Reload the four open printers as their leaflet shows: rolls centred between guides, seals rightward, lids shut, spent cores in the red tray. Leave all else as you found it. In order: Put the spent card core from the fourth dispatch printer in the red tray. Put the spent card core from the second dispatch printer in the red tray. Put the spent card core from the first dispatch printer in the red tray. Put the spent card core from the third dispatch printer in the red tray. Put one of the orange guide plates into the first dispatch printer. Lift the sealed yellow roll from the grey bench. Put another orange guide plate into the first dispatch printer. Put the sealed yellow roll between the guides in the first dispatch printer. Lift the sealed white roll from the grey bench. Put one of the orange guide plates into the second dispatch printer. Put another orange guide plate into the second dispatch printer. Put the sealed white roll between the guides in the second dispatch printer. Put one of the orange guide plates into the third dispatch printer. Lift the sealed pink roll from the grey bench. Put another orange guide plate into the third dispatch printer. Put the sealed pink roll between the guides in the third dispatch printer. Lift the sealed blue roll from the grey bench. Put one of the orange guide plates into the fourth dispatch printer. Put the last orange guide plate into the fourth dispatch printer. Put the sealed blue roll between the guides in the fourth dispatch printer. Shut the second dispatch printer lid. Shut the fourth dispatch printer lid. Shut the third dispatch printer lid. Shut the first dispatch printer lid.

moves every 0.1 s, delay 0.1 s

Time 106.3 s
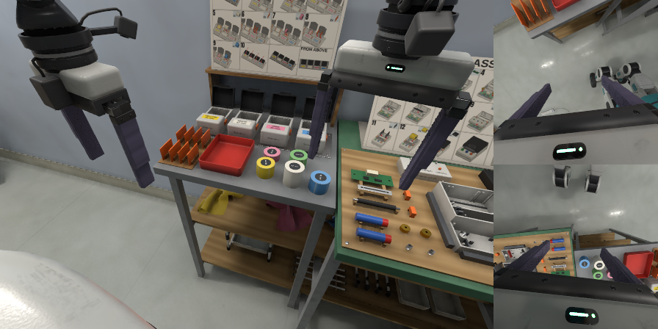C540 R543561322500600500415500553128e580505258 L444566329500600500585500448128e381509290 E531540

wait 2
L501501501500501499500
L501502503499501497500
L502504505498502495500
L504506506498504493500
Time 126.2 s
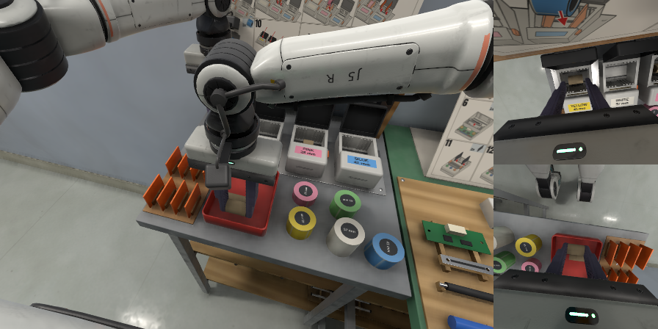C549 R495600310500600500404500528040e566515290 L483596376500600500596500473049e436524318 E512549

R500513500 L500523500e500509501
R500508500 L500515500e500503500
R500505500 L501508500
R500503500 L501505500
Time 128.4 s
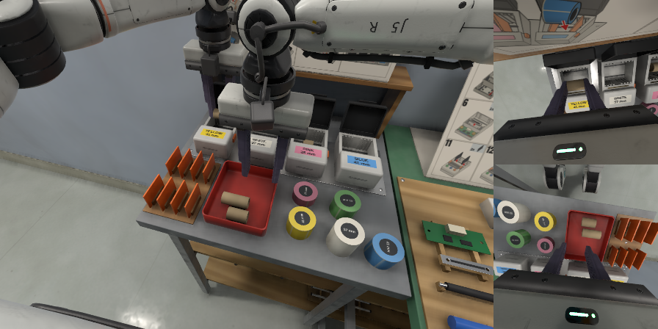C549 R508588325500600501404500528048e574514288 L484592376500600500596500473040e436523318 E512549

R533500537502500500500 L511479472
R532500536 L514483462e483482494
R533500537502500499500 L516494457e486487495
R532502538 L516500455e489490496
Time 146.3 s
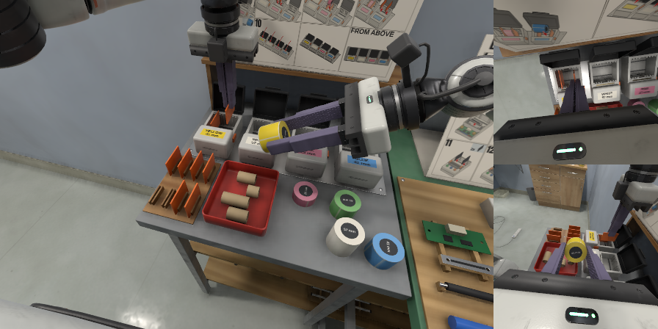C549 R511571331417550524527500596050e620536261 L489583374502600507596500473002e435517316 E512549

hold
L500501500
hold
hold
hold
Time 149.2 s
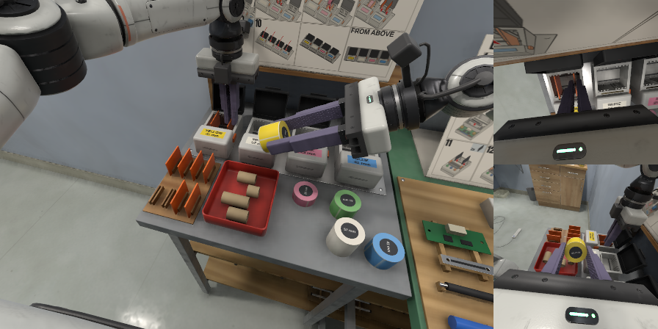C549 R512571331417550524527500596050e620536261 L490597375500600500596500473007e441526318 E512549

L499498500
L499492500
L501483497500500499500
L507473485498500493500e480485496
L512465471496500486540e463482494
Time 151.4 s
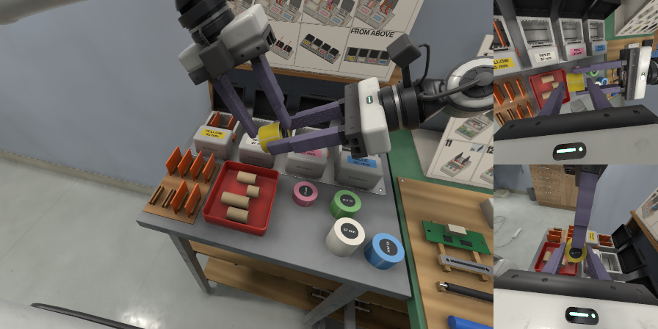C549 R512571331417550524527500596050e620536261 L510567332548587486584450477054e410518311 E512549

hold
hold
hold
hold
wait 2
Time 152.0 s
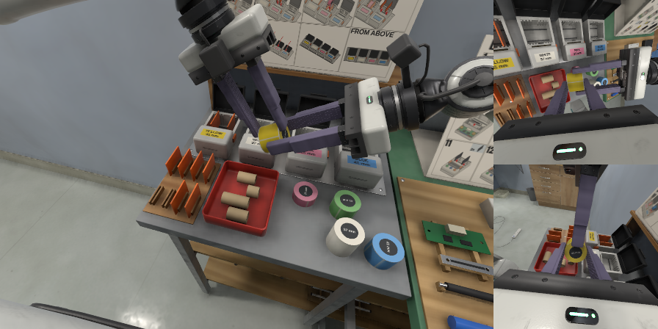C549 R511571331417550524527500596050e620536261 L510567332548587486583450477040e410518311 E512549

R500500500500500500516
hold
hold
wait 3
R504497498 L499498500
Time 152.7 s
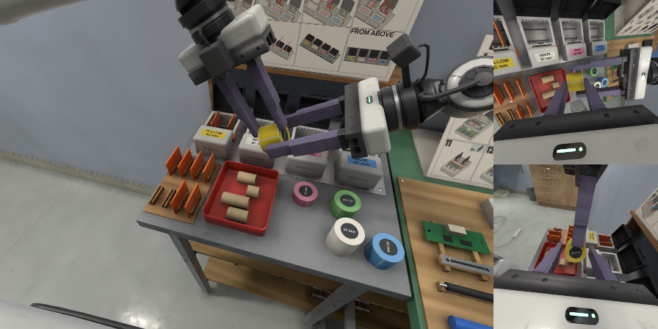C549 R511571331417550524527500596066e620536261 L510567332548587486584450477040e410518311 E512549

R512493496 L498496501
R521487494 L495491501
R529483492 L492485502
R527489489499499496500 L486489512501500502500
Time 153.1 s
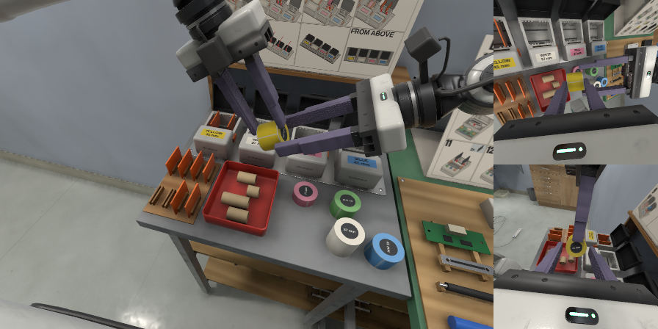C549 R516568330417550524528500596066e623536258 L509565332548587486584450477040e409518310 E512549

R518503485497499490500 L481503528502500507500
R511514483495500485500e500478497 L478515540503500510500e515496505
R511517483495500483500 L477519544503500512500
R512516482495500483500 L476518544504500512500
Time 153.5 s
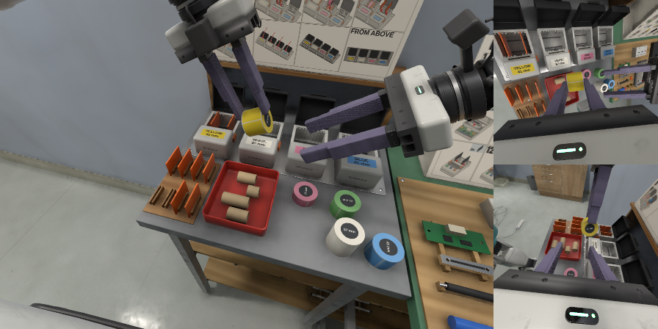C549 R525568324424561521527500596066e625530252 L502566343540591488587458476040e412516311 E512549

R512516482495500483500 L476518543504500512500
R512516482495500483500 L476519543504499512500
R512516482495499483500 L476519544504499512500
R512515482495499483500 L478519541504500511500
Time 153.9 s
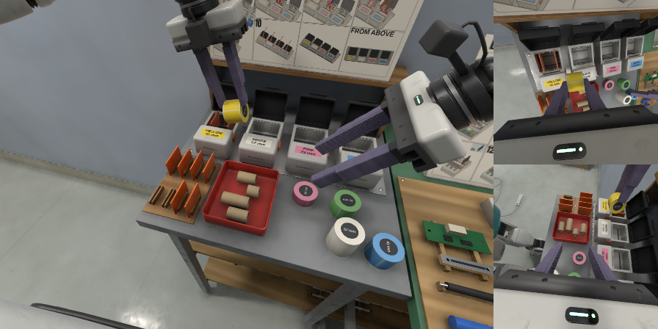C549 R530575316442580517527500596066e624522253 L491573361524597492593475474040e422517315 E512549

R512515482495500483500 L481518536504500510500
R513514481495500483500 L486515525503500507500
R513514482495500483500e488481510 L494510512e509501501
R513514482496500483500
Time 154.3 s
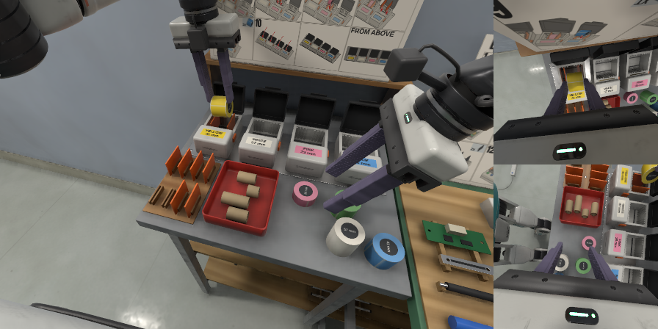C549 R536581308464593510527500596066e620516256 L483581376511599496596489473040e433520317 E512549

R513513482496500483500 L500501500
R513513481495500483500 L500501500
R513513482495500483500
R510510486496499487500
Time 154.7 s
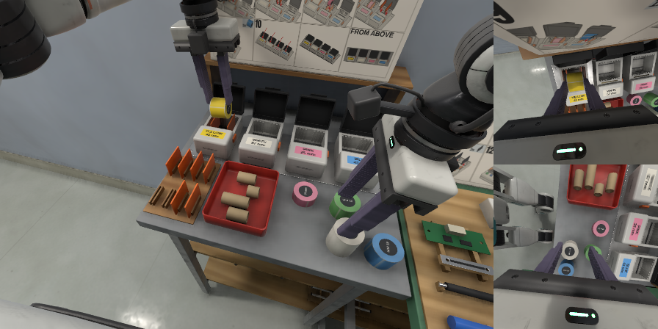C549 R542588300488599503527500596066e614509261 L483582377510599497596489473040e433520317 E512549

R505506493498500494500
R501503499
hold
hold
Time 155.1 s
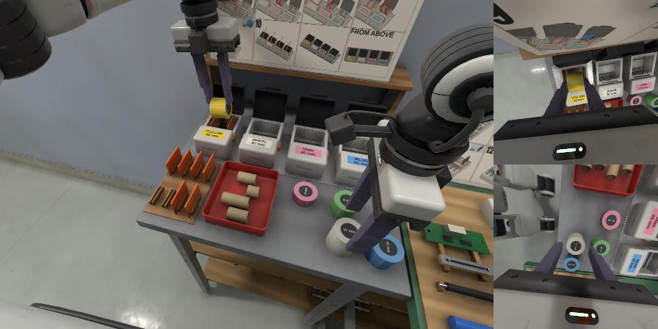C549 R544591297500600500527500596066e610507264 L483582377510599497596489473040e434520317 E512549

hold
hold
L500502500
L500504500
L500505500
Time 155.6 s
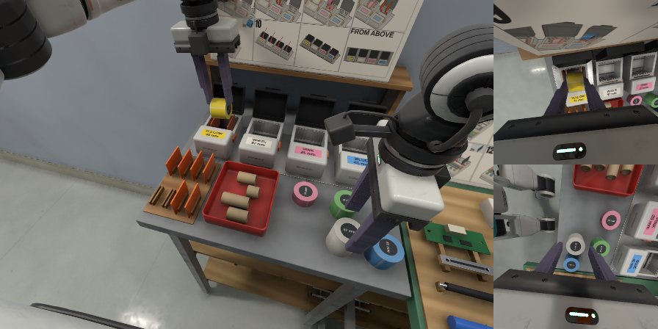C549 R544591297500600500527500596066e610508264 L483583377510599497596489473040e434520317 E512549

L500504500
L499502500
L498501501501500501500
L500501500502500506500
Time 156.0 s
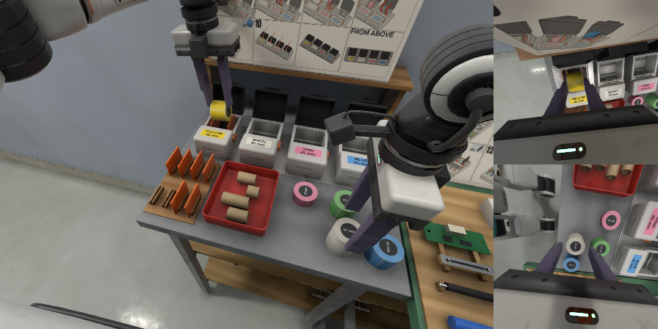C549 R544591297500600500527500596066e610508264 L483584377510599497596490473040e433521317 E512549

L503502499503500510500
L504504499502500508500
L502506500
L500511500
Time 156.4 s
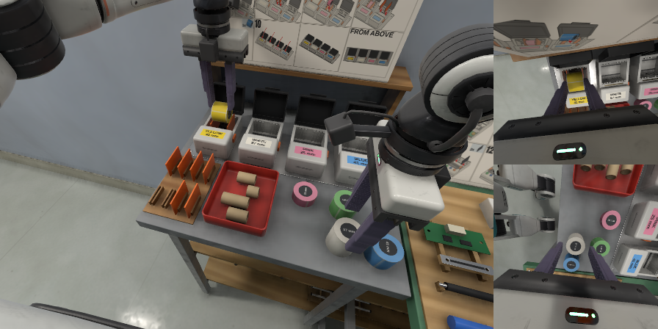C549 R544591297500600500527500596066e610508264 L484586377499600500596501473040e437520317 E512549

L500516500
L500517500
L500515500
L500510500
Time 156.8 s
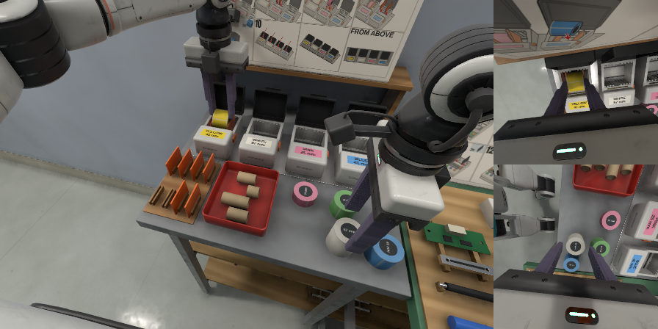C549 R544591297500600500527500596066e610508264 L484592377500600500596500473040e437523318 E512549

L500506500
hold
hold
hold
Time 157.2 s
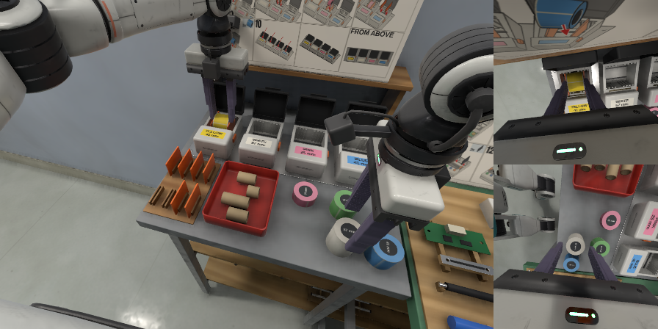C549 R544591297500600500527500596066e610508264 L484595377500600500596500473040e437525318 E512549

L500500500500500500510
L500500500500500500507
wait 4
L500496500
L500489500
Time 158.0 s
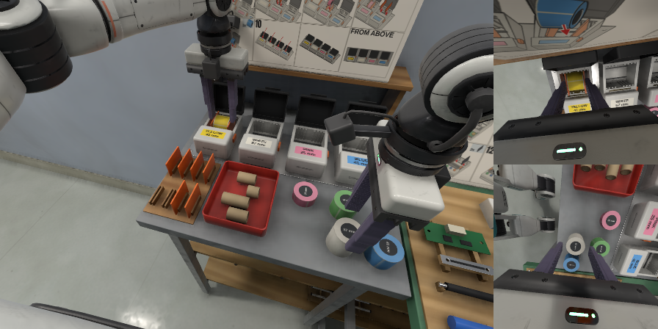C549 R544591297500600500527500596066e610508264 L484595377500600500596500473047e437525318 E512549

L497486491e489488497
L492488474e467485493
L487493461501500499500e453485490
L485496455501500499500
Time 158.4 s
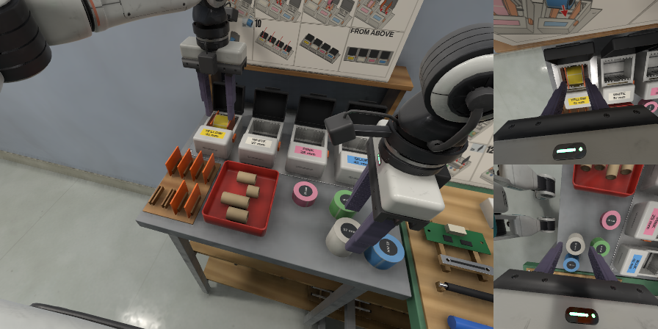C549 R544591297500600500527500596066e610507264 L482590372500600501596500473047e430520317 E512549

L484499453501500500469
L485500453
L485500453e465495484
L484500453500500500500e468495483
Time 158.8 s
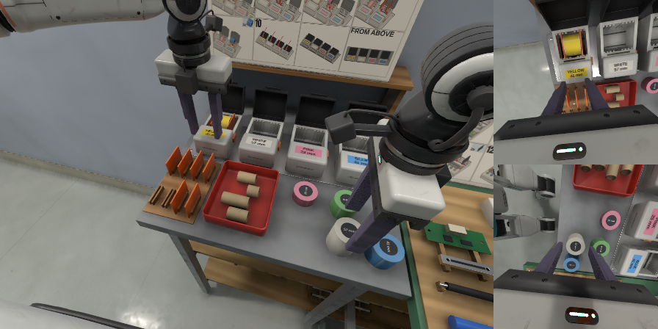C549 R544591297500600500527500596066e610507264 L476589352500600503596501473047e411517311 E512549

L484501453e469499483
L485502453500500499500e473500483
L486504455
L487508460500500500500
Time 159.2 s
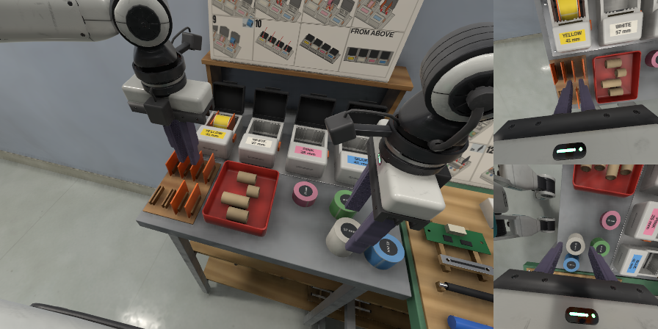C549 R544591297500600500527500596066e610508264 L469589332501600505596500473016e397515303 E512549

L490510470
L495508485
L498505496
hold
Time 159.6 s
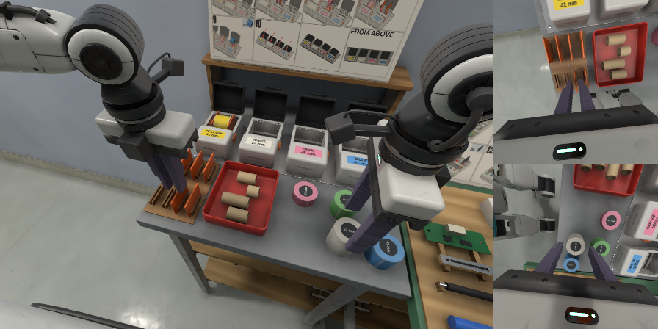C549 R544591297500600500527500596066e610508264 L465593319502600506596500473016e391517299 E512549

hold
hold
R500511500 L500506500
R500522500 L500513500
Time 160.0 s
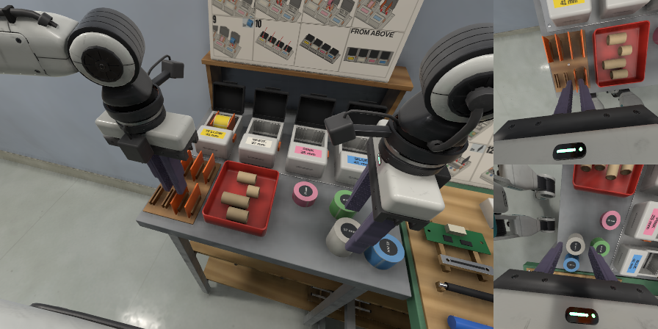C549 R544591297500600500527500596066e610508264 L465593319501600505596500473016e391518299 E512549

R500522500 L500513500
R500515500 L500508500
R500509499 L500504500
hold
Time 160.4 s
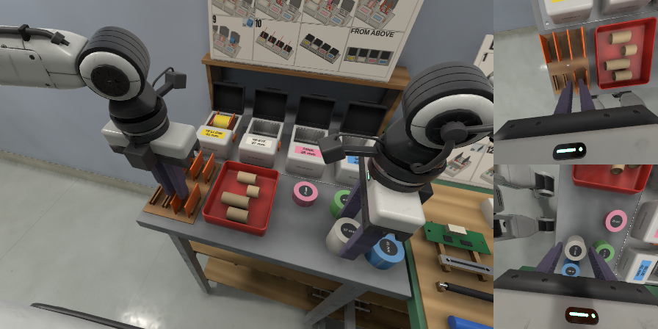C549 R544599297500600500527500596066e610511267 L465598319501600505596500473016e391520300 E512549

R500501500 L500501500
hold
R500500500500500500474 L500500500500500500484
hold
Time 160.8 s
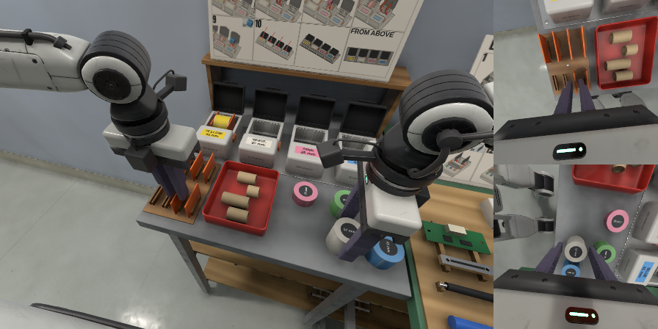C549 R544600297500600500527500596066e610512267 L464598319501600505596500473016e391520300 E512549

hold
hold
hold
hold
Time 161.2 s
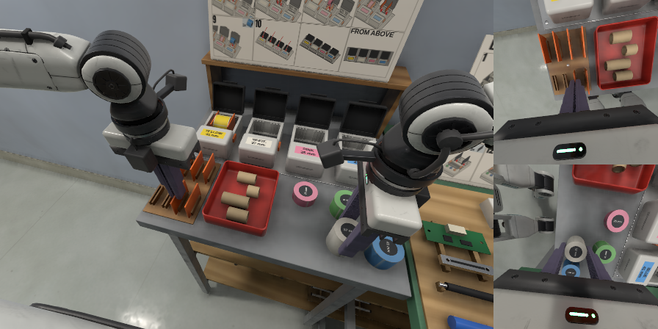C549 R544600297500600500527500596050e610512267 L465598319501600505596500473002e391520300 E512549

R500495500e497494499 L500497500
R500486500 L500491500
R500472500 L499480500
R500459500 L500467500e498485494
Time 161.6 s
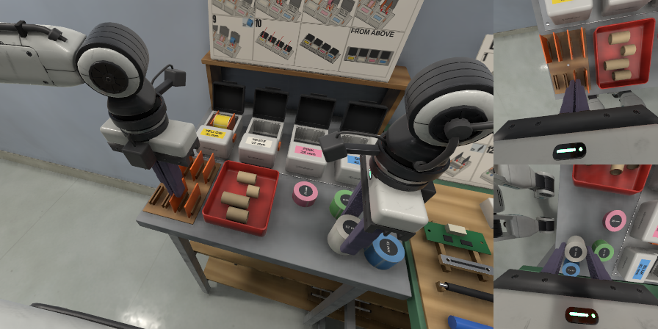C549 R544596296500600500527500596050e610510266 L464595319501600505596500473002e391519300 E512549

R496462504501500503500 L506463508e507481499
R491478511502499510500 L517467522501500500500
R488491516504500515500 L526478534
R487494518505500517500 L531490540502500500500
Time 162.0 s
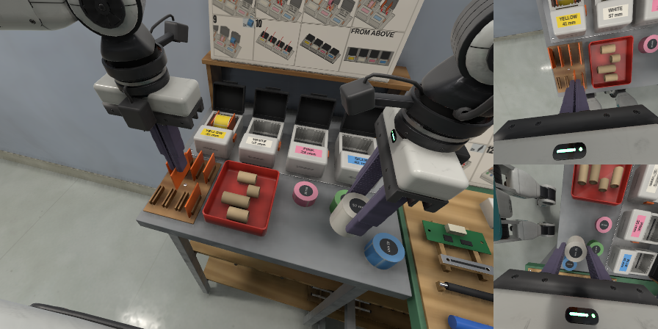C549 R542583300490599502527500596050e612506261 L469581325502600506596500473002e394512300 E512549

R486493517505500517500 L533498542503500499500
R487493517504500517500 L533501543e537498518
R487493517505500517500 L533501544503500499500e538499516
R487493517505500517500 L533501544504500499500e540502515
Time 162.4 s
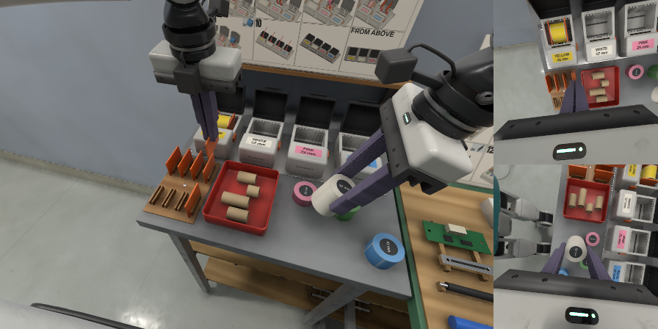C549 R536580307466593509527500596050e619513257 L483579343502600507596500473002e410510309 E512549

R487492516505500517500 L533501543e542504513
R487492517505500517500 L533502544503500499500e544506511
R487491517505500517500 L531506542503500499500
R487491516504500517500 L527510537504500499500
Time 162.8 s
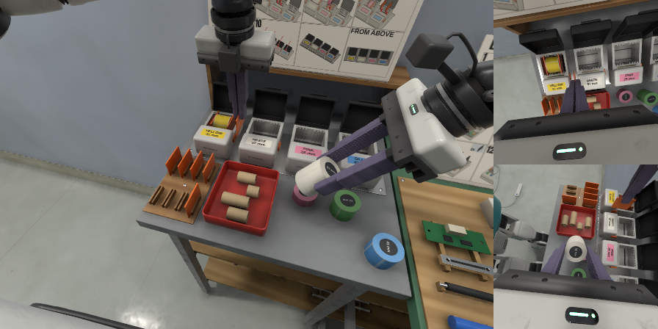C549 R530577314443581516526500596050e623521253 L498580362503599510596500473002e429512315 E512549

R488491516504501517500 L519512526
R488491516505500517500 L509509513
R488490516505500517500 L502505504
R489490516505500517500 L499502501
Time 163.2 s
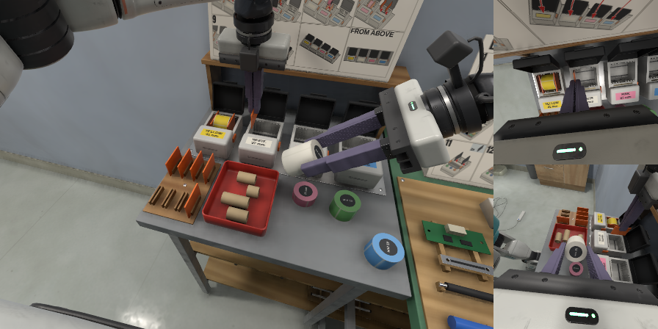C549 R525573321425563520526500596050e625530252 L504584371503599513596500473002e442517317 E512549

R492493513504501513500
R496497506
hold
R500499500
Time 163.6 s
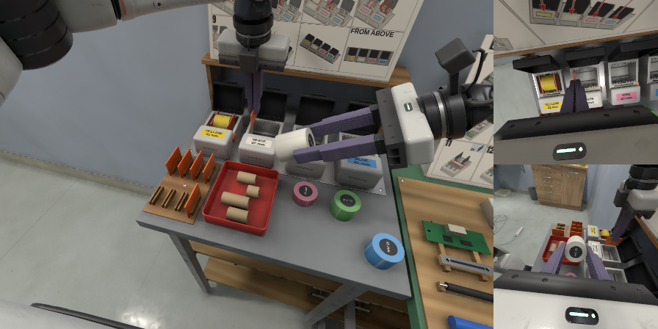C549 R522570326417550523527500596050e626537252 L504584371504599513596500473002e442517317 E512549

hold
L500504500
L500511499
L500512498
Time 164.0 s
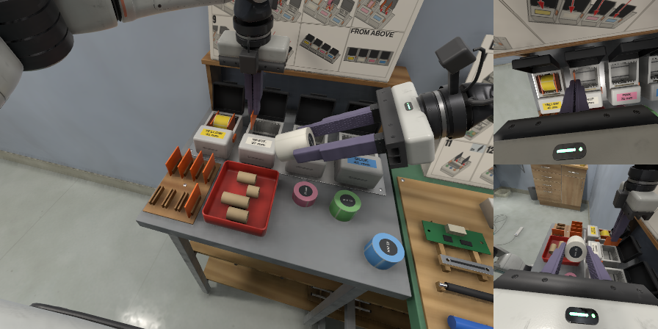C549 R522570326417550523527500596050e626537252 L504585371504599513596500473002e442518317 E512549

L499507497
L499502499498500501500
L500502501493500502500
L500503502492500502500
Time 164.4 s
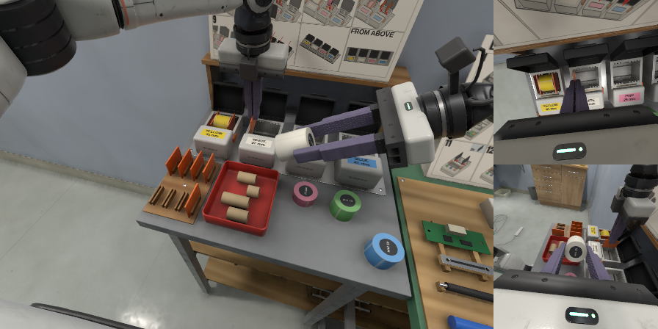C549 R522570326417550523527500596050e626537252 L504588370503599511596500473002e442519317 E512549

hold
L499500500
L498500501
L499502501
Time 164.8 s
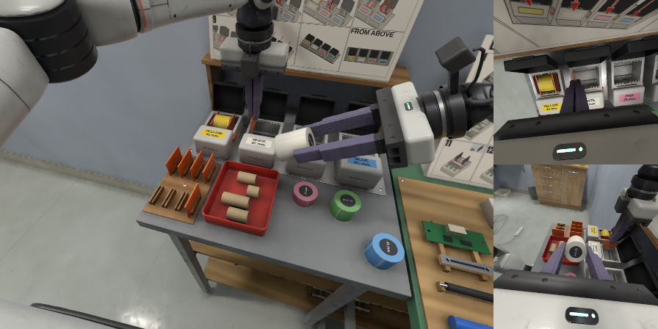C549 R522570326417550523527500596050e626537252 L504589371502600506596500473002e447521317 E512549

L501504500
L501505500
hold
hold
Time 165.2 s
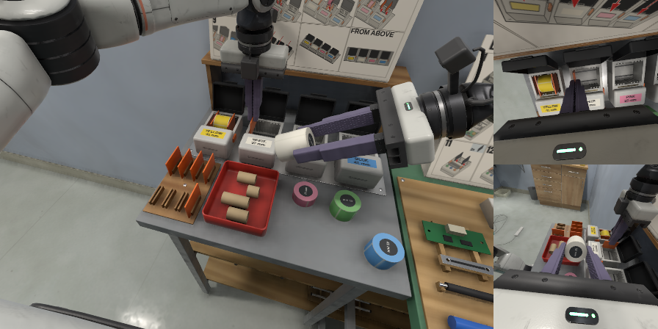C549 R522570326417550523527500596050e626537252 L504590371501600505596500473002e447522317 E512549

hold
L500509500
L500517500
L500517500e500505501
L500509500500500500510
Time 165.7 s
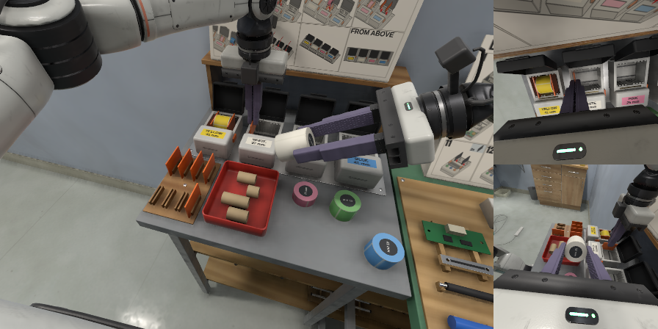C549 R522570326417550523527500596050e626537252 L504594371501600505596500473002e447524318 E512549

L500503500500500500507
hold
hold
L500500500
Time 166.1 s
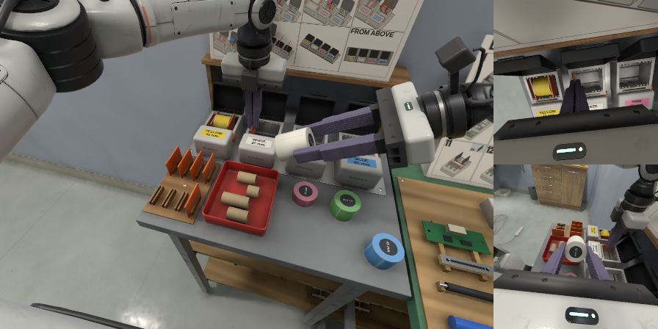C549 R522570326417550523527500596050e626537252 L504596371501600505596500473003e447524318 E512549

hold
L500499500
L500492500
L498484497
L490482483
